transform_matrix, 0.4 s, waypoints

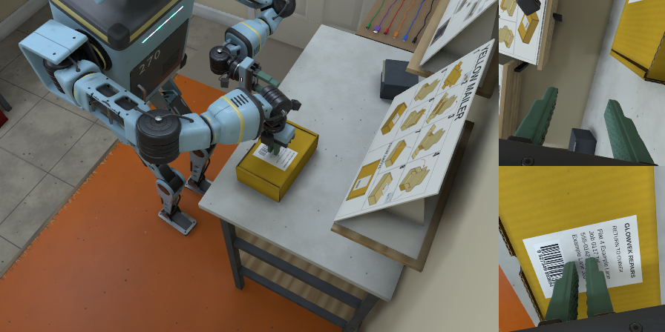R 513 -23 915, 0 0 -100, 100 0 0, 10. L 414 140 964, 100 -2 -9, -9 -1 -100, 50. Base. Camera 887 -636 1951, -33 43 -84, 83 55 -4
right matrix: 0.004 1.000 0.003 0.513 1.000 -0.004 0.004 -0.023 0.004 0.003 -1.000 0.915; gripper: 0.010
left matrix: -0.015 -0.095 0.995 0.414 -1.000 -0.007 -0.016 0.140 0.008 -0.995 -0.095 0.964; gripper: 0.050
base: 0.000 0.000 0.000

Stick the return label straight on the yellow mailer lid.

right matrix: 0.001 1.000 0.002 0.480 1.000 -0.001 0.005 -0.024 0.005 0.002 -1.000 0.903
left matrix: -0.011 -0.095 0.995 0.414 -1.000 0.004 -0.010 0.139 -0.003 -0.996 -0.095 0.964
base: 0.001 0.000 0.000
